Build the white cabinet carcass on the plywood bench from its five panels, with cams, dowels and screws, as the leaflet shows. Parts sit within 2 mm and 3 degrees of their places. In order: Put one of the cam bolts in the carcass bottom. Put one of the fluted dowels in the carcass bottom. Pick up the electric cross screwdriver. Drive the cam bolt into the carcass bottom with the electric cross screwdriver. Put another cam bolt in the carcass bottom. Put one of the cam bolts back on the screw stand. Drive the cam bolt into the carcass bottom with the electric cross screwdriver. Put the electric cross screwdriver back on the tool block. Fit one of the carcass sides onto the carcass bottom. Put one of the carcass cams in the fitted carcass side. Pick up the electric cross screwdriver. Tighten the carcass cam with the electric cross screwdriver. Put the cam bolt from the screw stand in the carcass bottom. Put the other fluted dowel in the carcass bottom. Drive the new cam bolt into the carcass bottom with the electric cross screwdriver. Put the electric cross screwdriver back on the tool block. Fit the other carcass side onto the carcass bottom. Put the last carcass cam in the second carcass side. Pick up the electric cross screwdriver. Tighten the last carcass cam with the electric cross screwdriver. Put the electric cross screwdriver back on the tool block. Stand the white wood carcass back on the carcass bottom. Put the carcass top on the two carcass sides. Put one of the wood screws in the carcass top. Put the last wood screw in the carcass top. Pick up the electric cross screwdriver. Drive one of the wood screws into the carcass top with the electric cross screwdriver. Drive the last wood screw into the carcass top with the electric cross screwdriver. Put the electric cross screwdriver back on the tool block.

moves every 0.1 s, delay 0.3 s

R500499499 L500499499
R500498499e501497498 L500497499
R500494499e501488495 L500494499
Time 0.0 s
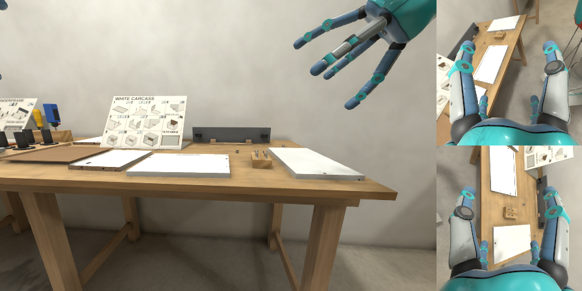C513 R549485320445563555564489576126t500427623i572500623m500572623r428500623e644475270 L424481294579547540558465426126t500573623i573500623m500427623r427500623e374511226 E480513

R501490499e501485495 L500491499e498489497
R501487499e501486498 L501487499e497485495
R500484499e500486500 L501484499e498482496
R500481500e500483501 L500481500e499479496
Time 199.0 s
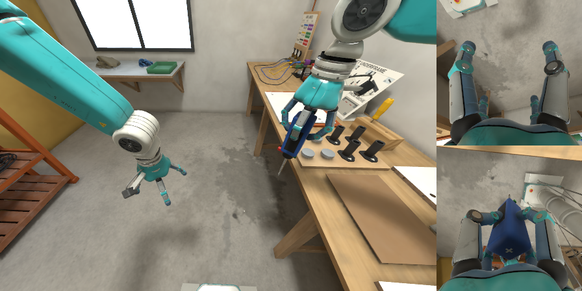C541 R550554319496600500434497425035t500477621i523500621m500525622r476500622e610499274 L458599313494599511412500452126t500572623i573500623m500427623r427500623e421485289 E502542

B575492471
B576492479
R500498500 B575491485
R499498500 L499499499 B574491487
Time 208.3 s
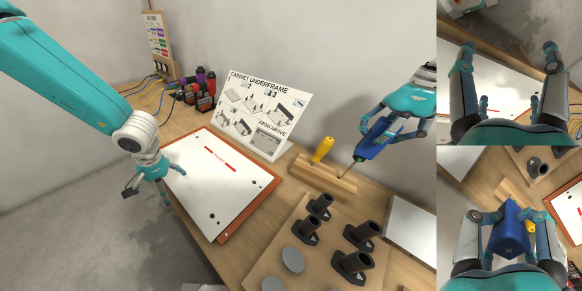C541 R602558321500600501427500568035t500477621i523500621m500525622r476500622e633498255 L457599313494599512412500452126t500572623i573500623m500427623r427500623e422485295 E502542

hold
hold
hold
R500500498
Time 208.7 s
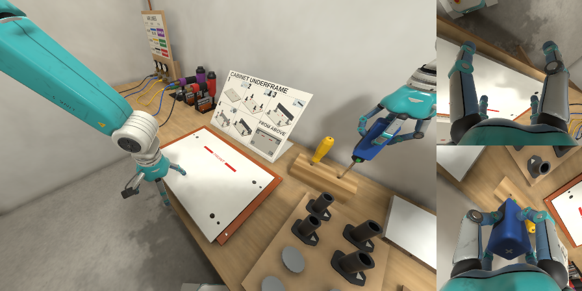C541 R603560322500600501427499568035t500477621i523500621m500525622r476500622e633498256 L457599313494599512412500452126t500572623i573500623m500427623r427500623e422485295 E502542

R499494499
R498488497
R497488495
R497496496
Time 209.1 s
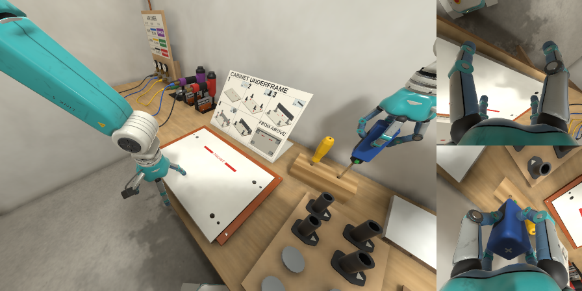C541 R602560321500600501427500568035t500477621i523500621m500525622r476500622e633499255 L457599313494599511412500452126t500572623i573500623m500427623r427500623e422485294 E502542

R498504498
R499507499
R500506499
hold
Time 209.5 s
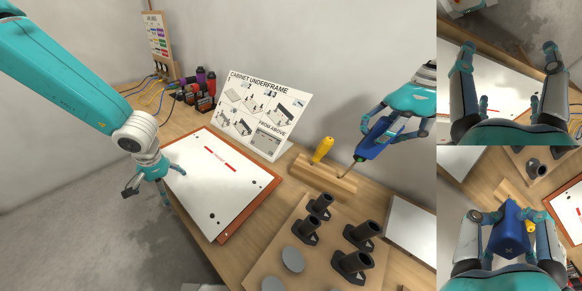C541 R602558320500600501427500568035t500477621i523500621m500525622r476500622e633498255 L457599313494599512412500452126t500572623i573500623m500427623r427500623e422485295 E502542

hold
hold
R500500498
R500496498
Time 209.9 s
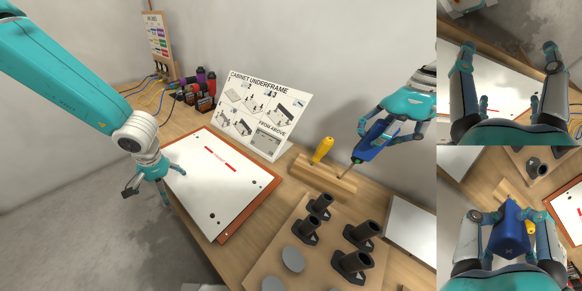C541 R602560321500600501427499568035t500477621i523500621m500525622r476500622e633499255 L457599313494599512412500452126t500572623i573500623m500427623r427500623e422485295 E502542

R501493500
R501490502
R501495502
R501503501
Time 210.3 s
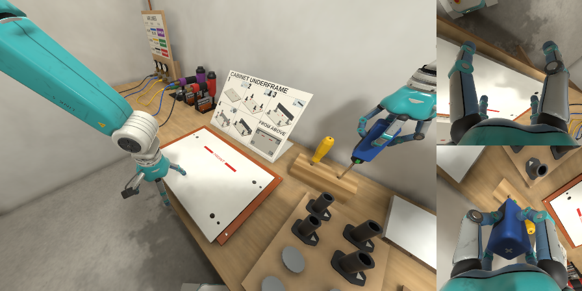C541 R601559320500600501427500568035t500477621i523500621m500525622r476500622e633498255 L457599313494599512412500452126t500572623i573500623m500427623r427500623e422485295 E502542

R500507500
R500506499
R499503499
hold
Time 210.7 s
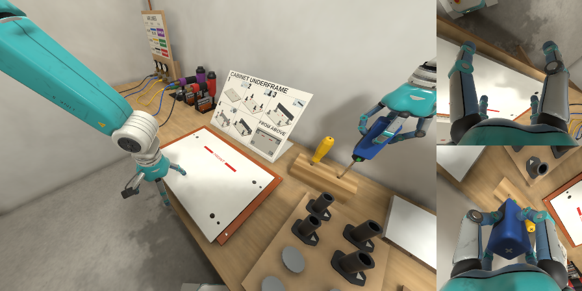C541 R602559321500600501427500568035t500477621i523500621m500525622r476500622e633498255 L457599313494599512412500452126t500572623i573500623m500427623r427500623e422485295 E502542

hold
hold
R500504499
R500511499
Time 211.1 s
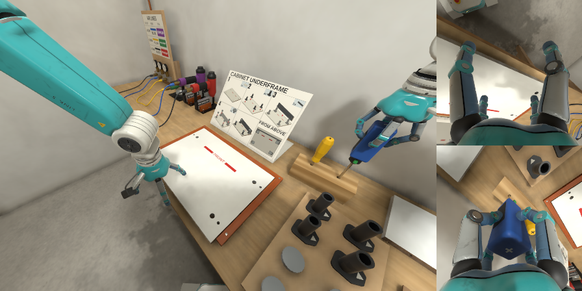C541 R602561322500600501427500568035t500477621i523500621m500525622r476500622e632499255 L457599313494599512412500452126t500572623i573500623m500427623r427500623e422485295 E502542

R500518498
R500520498
R500517498
R500513498
R499508499
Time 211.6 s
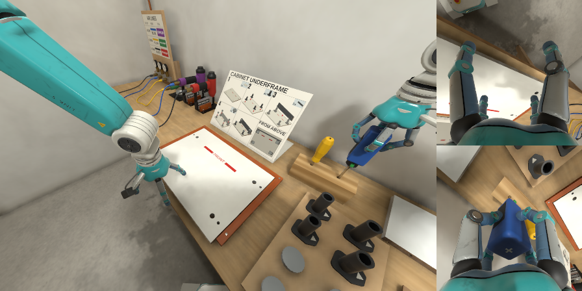C541 R602567322500600501427500568035t500477621i523500621m500525622r476500622e631502255 L457599313494599512412500452126t500572623i573500623m500427623r427500623e422485294 E502542

R499504499
R500500499
hold
hold
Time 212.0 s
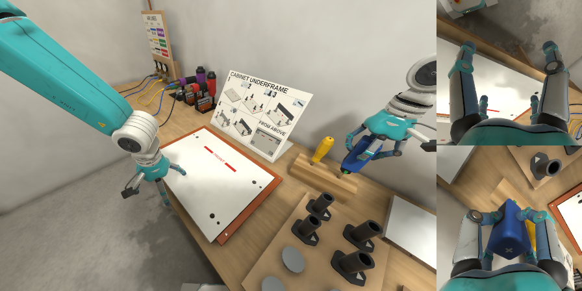C541 R602574322500600501427499568035t500477621i523500621m500525622r476500622e629505255 L457599313494599512412500452126t500572623i573500623m500427623r427500623e422485294 E502542

R500498498t500522489i468500481m501467482r531500483
Rt500500499i499500500m500499500r501500500
R500498499t500499500i501500500m500501500r499500500
Rt500498500i502500500m500502500r498500500
Rt500497499i502500499m500502499r498500499
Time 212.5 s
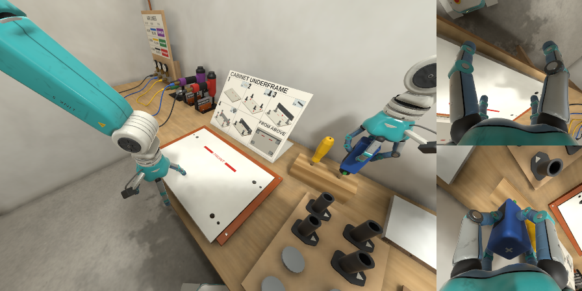C541 R602574322500600501427499568036t500476622i524500622m500525622r475500622e629505255 L457599313494599512412500452126t500572623i573500623m500427623r427500623e422485294 E502542

Rt500492500i508500500m500508500r492500500
Rt500485501i515500501m500514500r486500500
Rt500488501i513500501
Rt500492501m500508500
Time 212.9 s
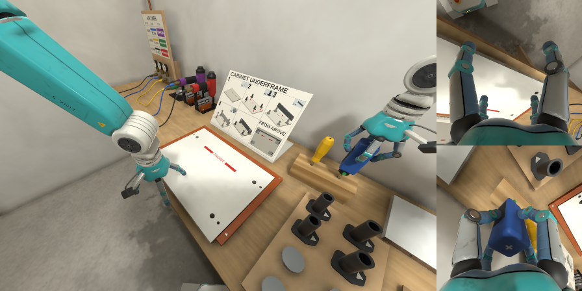C541 R602574322500600501427500568042t500472621i527500622m500528623r472500622e629505255 L457599313494599512412500452126t500572623i573500623m500427623r427500623e422485295 E502542

hold
hold
hold
hold
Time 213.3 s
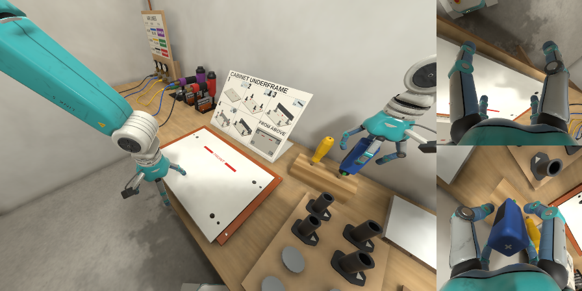C541 R602574322500600501427500568068t500459623i540500623m500541623r459500623e629505255 L457599313494599512412500452126t500572623i573500623m500427623r427500623e422485295 E502542

hold
R500490499t500492500i509500500m500509500r492500500
R500479499t500483500i518500500m500517500r483500500
R500465499t500476500i525500500m500524500r476500500
R500456498i519500500r481500500
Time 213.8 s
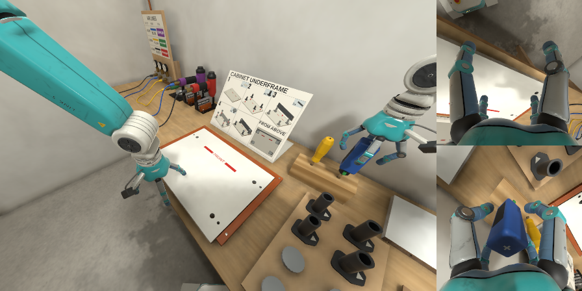C541 R602574322500600501427500568070t500458623i541500623m500541623r458500623e629505255 L457599313494599512412500452126t500572623i573500623m500427623r427500623e422485295 E502542

R505456494
R512464488e515478491
R522478479
R531491471500501500500
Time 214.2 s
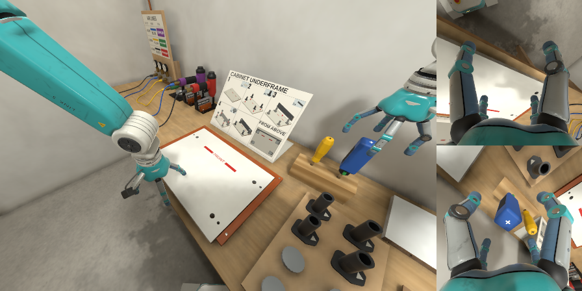C541 R602558321500600501427499568116t500435623i565500623m500564623r435500623e632499255 L457599313494599512412500452126t500572623i573500623m500427623r427500623e422485295 E502542

R535501466
R536506465499501500500
R533516469499501500500
R530526472500501500500
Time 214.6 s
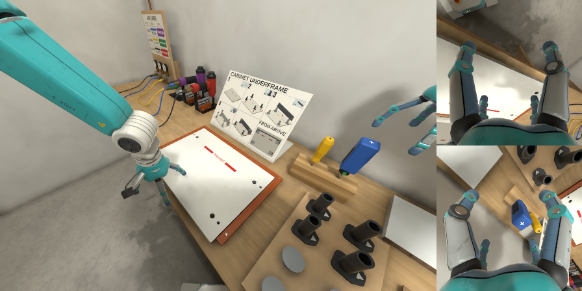C541 R613551312501600501427500569120t500433623i567500623m500566623r433500623e640491247 L457599313494599512412500452126t500572623i573500623m500427623r427500623e422485295 E502542

R527534476500501500500
R526539479500502500500
R524541480
R523542480500501500500
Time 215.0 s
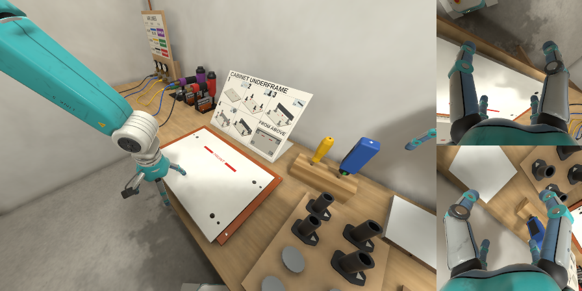C541 R627560299500600500428500570120t500433623i567500623m500566623r433500623e646487233 L457599313494599512412500452126t500572623i573500623m500427623r427500623e422485295 E502542

R523542480500501500500
R523541480
R522540480500501499500
R521537481500502499500
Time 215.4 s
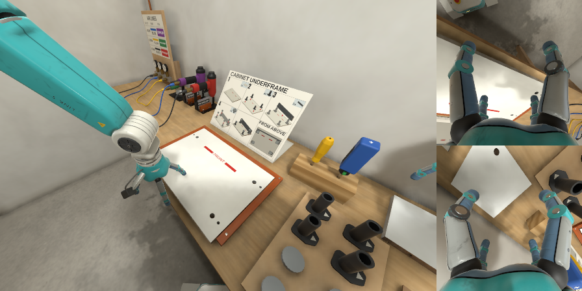C541 R637579291500600500430500571120t500433623i567500623m500566623r433500623e647492227 L457599313494599512412500452126t500572623i573500623m500427623r427500623e422485295 E502542

R517528486
R511519490
R505508495
hold
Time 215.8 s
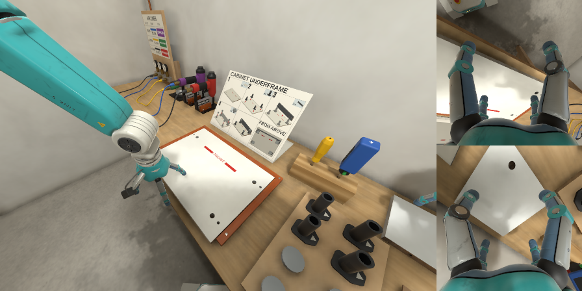C541 R647596283500600500431500573120t500433623i567500623m500566623r433500623e644500224 L457599313494599512412500452126t500572623i573500623m500427623r427500623e422485295 E502542

hold
hold
hold
R500499500
hold
